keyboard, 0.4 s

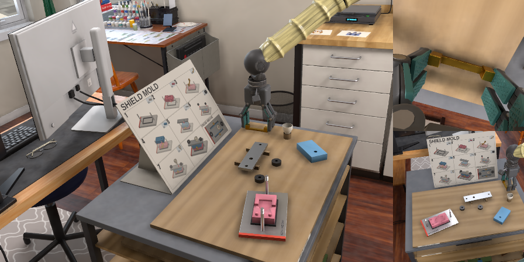R 166 667 1320, 0 100 0, -89 0 46, 83. Camera 698, -4 46 89, 100 9 0

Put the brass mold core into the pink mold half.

> a3 r37 s35 q1 x5
